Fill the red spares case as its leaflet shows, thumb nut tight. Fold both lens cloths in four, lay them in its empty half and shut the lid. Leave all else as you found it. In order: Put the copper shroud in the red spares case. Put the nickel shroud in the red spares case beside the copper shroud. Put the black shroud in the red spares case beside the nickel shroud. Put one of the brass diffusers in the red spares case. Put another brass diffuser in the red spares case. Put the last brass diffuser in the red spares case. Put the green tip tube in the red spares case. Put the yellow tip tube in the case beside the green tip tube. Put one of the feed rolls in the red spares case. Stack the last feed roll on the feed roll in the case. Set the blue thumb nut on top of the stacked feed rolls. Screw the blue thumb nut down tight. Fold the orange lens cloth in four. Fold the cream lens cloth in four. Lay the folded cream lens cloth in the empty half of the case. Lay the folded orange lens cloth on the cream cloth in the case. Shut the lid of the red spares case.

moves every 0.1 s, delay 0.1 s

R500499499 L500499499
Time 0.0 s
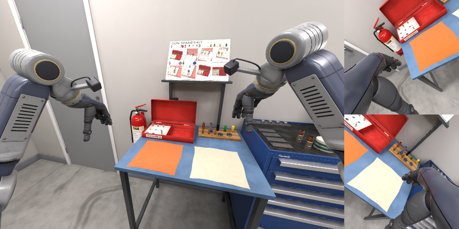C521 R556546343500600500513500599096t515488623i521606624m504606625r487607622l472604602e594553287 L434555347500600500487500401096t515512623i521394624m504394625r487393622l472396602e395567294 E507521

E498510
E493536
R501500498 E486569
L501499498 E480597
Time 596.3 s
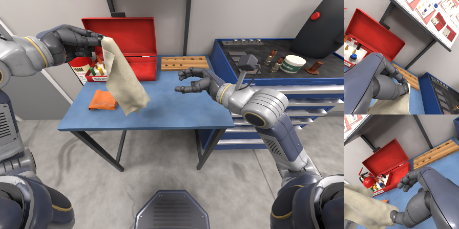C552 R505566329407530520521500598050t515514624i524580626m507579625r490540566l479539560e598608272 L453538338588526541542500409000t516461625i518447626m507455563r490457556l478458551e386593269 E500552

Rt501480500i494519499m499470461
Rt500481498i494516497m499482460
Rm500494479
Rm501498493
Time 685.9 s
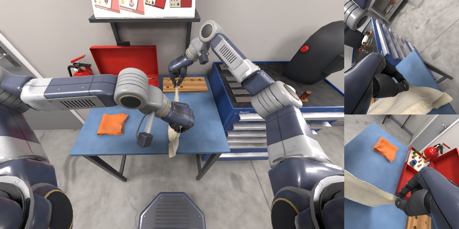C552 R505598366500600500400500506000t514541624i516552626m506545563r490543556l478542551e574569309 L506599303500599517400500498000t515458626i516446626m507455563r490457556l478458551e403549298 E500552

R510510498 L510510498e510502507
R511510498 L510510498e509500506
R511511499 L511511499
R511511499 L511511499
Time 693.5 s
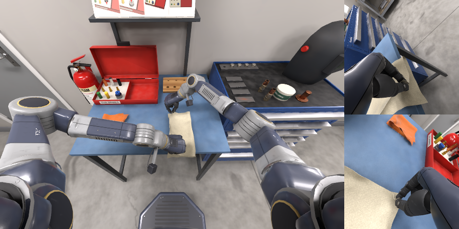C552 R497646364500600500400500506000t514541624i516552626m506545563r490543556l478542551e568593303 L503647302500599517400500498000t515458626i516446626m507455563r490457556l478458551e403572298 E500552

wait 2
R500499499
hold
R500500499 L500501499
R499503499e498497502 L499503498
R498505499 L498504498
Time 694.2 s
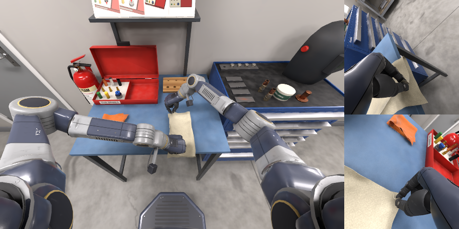C552 R497647364500600500400500506000t514541624i516552626m506545563r490543556l478542551e568592303 L503648302500599517400500498000t515458626i516446626m507455563r490457556l478458551e403572298 E500552

R498505500 L498504498
R498505500 L498504498
R498505500 L498504498
R498503499t503509497i502490496m500499501r500500501l500500501 L498503498t500488496i502514495m500500501r500501501l500501501
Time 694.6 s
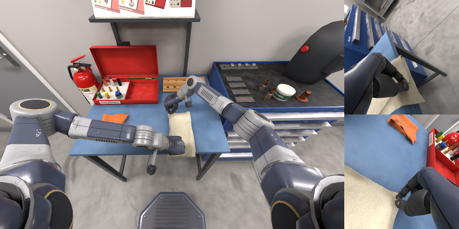C552 R496649364500600500400500506000t514541624i516552626m506545563r490543556l478542551e566593303 L502650302500599517400500498000t515458626i516446626m507455563r490457556l478458551e403574297 E500552

R498501498t502505498i501495498m500501504r500499502l500500503 L498501498t500494497i501508497m500501505r500500503l501502503
R498500498t501493500i499508500m500499509r500498506l501498506 L498500498t500504499i500498499m500499507r500502508l500501505
R497499499m500499509r500498508l501498507 L498500499t500509499i499492500m500501509r500502508l501502507
R497499499t501490501i498510500m500497505r500499507 L497499499t500508499i500494499m500501507r500502506
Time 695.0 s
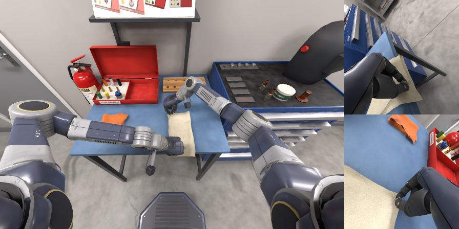C552 R495650364500600500400500506000t514540624i517554625m506545567r490542559l478541554e566593303 L501650301500599517400500498000t515459625i516446626m507456567r490458559l478460554e402574296 E500552

R496498498i499507500m500499503l500499503 L496498499t500510500i499491500r500501503
R496498498t500492500i499508500m500500502r500500502 L496498498l500500501
R497497498t500496500i500505500 L496497498t500506500i499494500l500500501
R498494499t500493500i500507500 L497494498t500507500i500493500
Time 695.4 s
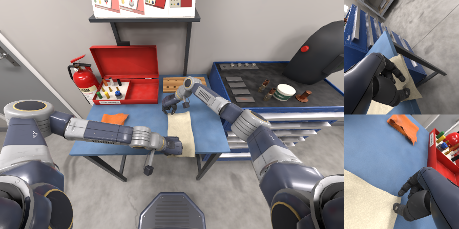C552 R494650364500600500400500506009t515530624i515564625m506543574r490540566l478539559e565593304 L500650301500599517400500498008t515470624i515437625m507456574r490460566l479461559e400573296 E500552

R498490499t500498500i500502500 L498491498t500504500i500496500e498489501
R498487499t501493500i500507500 L499488499t500506500i500493500e498486502
R499486498 L499487499t500506500i500494500e499485502
R500486498t500495500 L499486499e499487501
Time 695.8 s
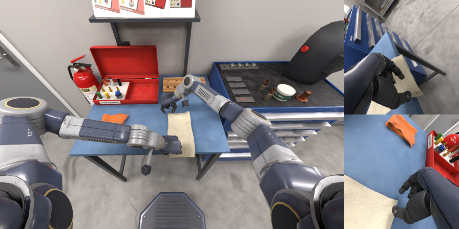C552 R492645364500600500400500506020t515523624i515571625m506544574r490540566l478539560e565591304 L498646301500599517400500498019t515477624i515429625m507456574r490460566l479461560e399568296 E500552

R500486499 L500486499e498487501
R499485499 L500486499e499487501
R499485499 L500486498e499486501
R500489499 L500490498e499488501
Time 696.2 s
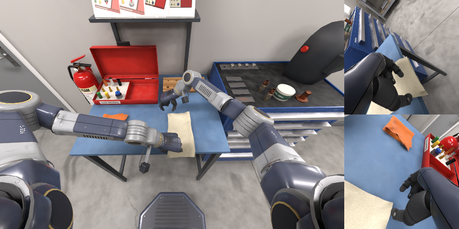C552 R492640364500600500400500506024t515519624i515574625m506544574r490540566l478539560e566589305 L498640301500599517400500498024t515480624i515426625m507456574r490460566l479461560e399564296 E500552

hold
hold
L500500499
hold
L500500500
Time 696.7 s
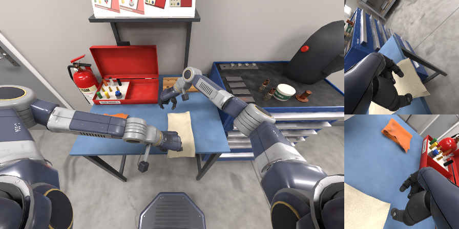C552 R492637364500600500400500506024t515519624i515574625m506544574r490540566l478539560e566588306 L498638301500599517400500498024t515480624i515426625m507456574r490460566l479461560e399561296 E500552

L500500502 B498499500
L499499504 B495498500
L498499505 B492498500
L497499507 B490497500
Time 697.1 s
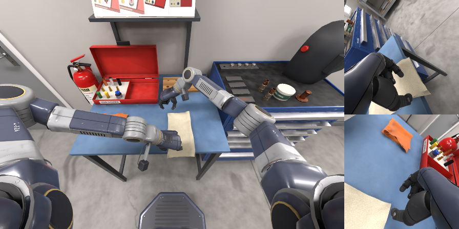C552 R492638364500600500400500506024t515519624i515574625m506544574r490540566l478539560e567588304 L497638302500599517400500498024t515480624i515426625m507456574r490460566l479461560e399559295 E500552

L497500509 B488496500
L497500511 B487496500
L496500512 B487496499
L496500513 B486495499
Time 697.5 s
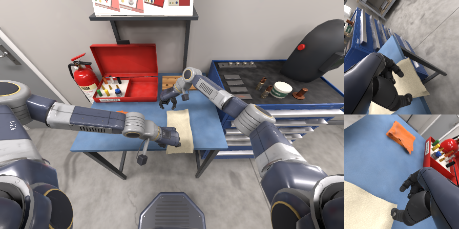C552 R492637364500600500400500506024t515519624i515574625m506544574r490540566l478539560e567588305 L496638308500599517400500498024t515480624i515426625m507456574r490460566l479461560e399556295 E500552

L496500513e502492501 B486495500
R501499498 L496499512 B486496500
L496499511 B487496500
L496500510 B488496500
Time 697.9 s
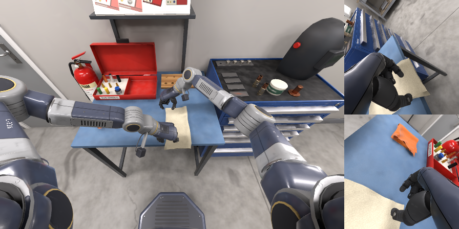C552 R492638364500600500400500506024t515519624i515574625m506544574r490540566l478539560e566588305 L493638314500599517400500498024t515480624i515426625m507456574r490460566l479461560e399554295 E500552

L497500508 B490496500
L498500507 B492497500
L499500505 B494498500
B496499500
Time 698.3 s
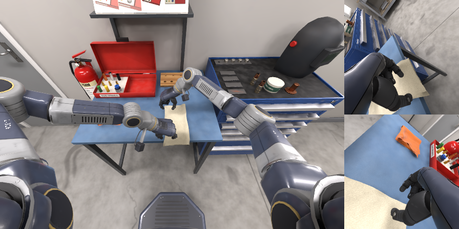C552 R492638364500600500400500506024t515519624i515574625m506544574r490540566l478539560e566588305 L492638318500598517400500498024t515480624i515426625m507456574r490460566l479461560e398555295 E500552

L499499500
hold
hold
L501500499
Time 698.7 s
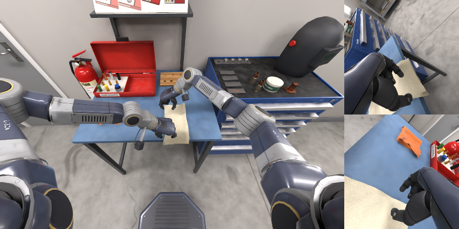C552 R492638364500600500400500506024t515519624i515574625m506544574r490540566l478539560e566588306 L492638318500599517400500498024t515480624i515426625m507456574r490460566l479461560e398555295 E500552

hold
hold
hold
Le495513497
Le491532492
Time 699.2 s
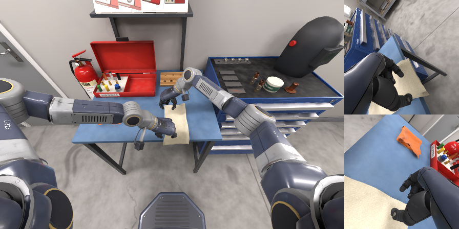C552 R492638364500600500400500506024t515519624i515574625m506544574r490540566l478539560e566588305 L492638318500599517400500498024t515480624i515426625m507456574r490460566l479461560e398555295 E500552

Le490544488
Le491545486
Le495545485
Le500545485
